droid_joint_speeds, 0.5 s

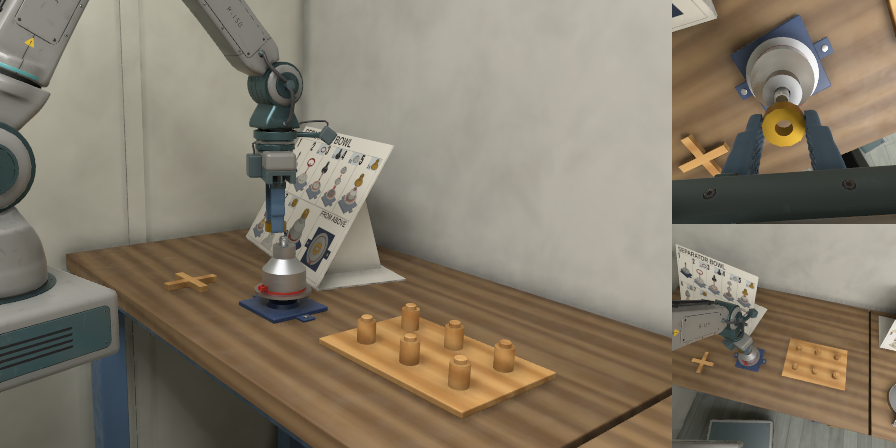R joints 11 22 -4 117 2 41 -160, 482 -106 951, 0 -1 -100, -58 -81 0, 34. Torso joints 524. Base. Camera -319 -883 1201, 76 61 -22, 63 -77 3

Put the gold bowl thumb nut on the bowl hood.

[0.02, 0.07, 0.00, -0.07, 0.00, 0.00, -0.02, 0.79, 0.000, 0.000, 0.000, 0.000]
